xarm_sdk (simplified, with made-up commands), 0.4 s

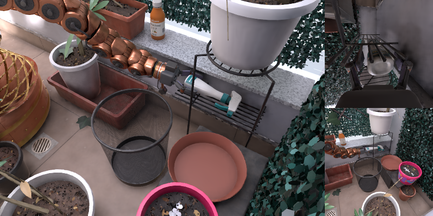R 899 -273 289, 83 -53 -16, 53 85 -6, 78. Camera 651 -895 919, 12 65 -75, 98 -20 -1
arm.set_servo_cartesian([898.6, -273.3, 288.8, -158.6, 80.0, 169.0])
arm.set_gripper_position(690)

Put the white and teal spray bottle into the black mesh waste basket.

arm.set_servo_cartesian([898.9, -274.1, 288.6, -158.7, 80.0, 168.9])
arm.set_gripper_position(299)
